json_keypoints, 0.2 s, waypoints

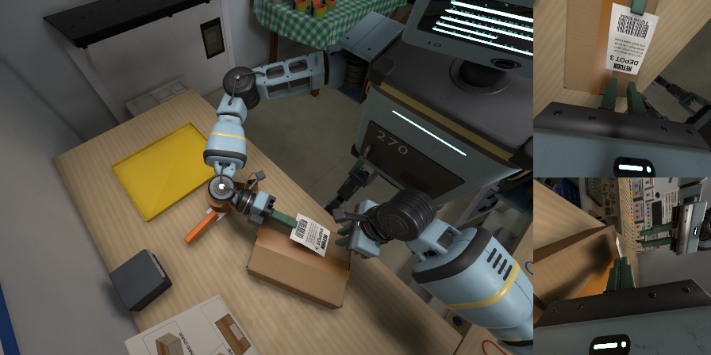R 437 -91 171, -44 86 -28, -13 24 96, 0. L 379 22 199, 12 -24 -96, -90 -44 0, 18. Base. Camera 641 28 782, -35 -38 -85, -74 67 0
{"right": {"points": [489.6, -194.1, 203.8, 438.3, -93.8, 161.1, 435.6, -89.0, 180.3]}, "left": {"points": [364.7, 51.4, 314.6, 362.0, 13.6, 199.1, 396.4, 30.7, 199.1]}, "base": [0.0, 0.0, 0.000]}

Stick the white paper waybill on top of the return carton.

{"right": {"points": [494.3, -198.2, 175.7, 441.8, -98.4, 133.3, 439.0, -93.7, 152.5]}, "left": {"points": [374.0, 30.9, 298.7, 372.0, -6.8, 183.2, 406.0, 10.8, 183.3]}, "base": [-0.1, 0.0, 0.000]}
